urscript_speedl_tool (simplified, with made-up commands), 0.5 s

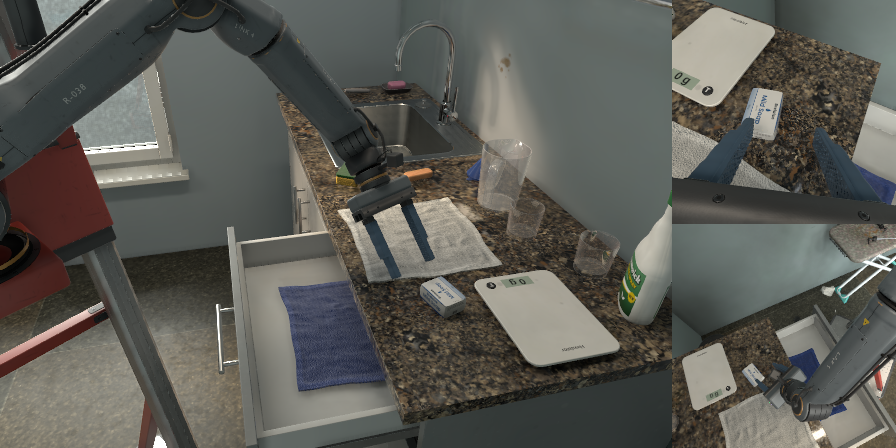R 149 605 784, 41 74 -52, -83 8 -55, 75. Camera 1596, 0 55 84, 100 0 0

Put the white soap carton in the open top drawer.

speedl(in_tool([0.016, -0.084, 0.009, -0.16, 0.42, -0.03]), a=5)
rq_move(106)
